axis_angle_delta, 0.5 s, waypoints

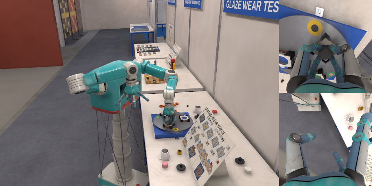R 343 -329 333, 0 0 -100, 70 -71 0, 65, tips 0 -39 120, 95 0 110, 0 39 120, -95 0 110. L 450 -30 82, 0 0 -100, 2 -100 0, 28, tips 0 21 122, 21 0 122, 0 -21 122, -21 0 122. Base. Camera 978 -1339 897, -46 80 -38, 87 49 -4

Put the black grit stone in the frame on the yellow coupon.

right position: 0.0 0.0 0.0; gripper: 6.5; thumb: 0.0 0.0 0.0; index: 0.1 0.0 -0.1; middle: 0.0 0.0 0.0; ring: -0.2 0.0 -0.2
left position: 0.0 0.0 0.0; gripper: 4.0; thumb: 0.0 0.7 0.0; index: 0.7 0.0 0.0; middle: 0.0 -0.7 0.0; ring: -0.7 0.0 0.0
base: 0.0 0.0 0.0
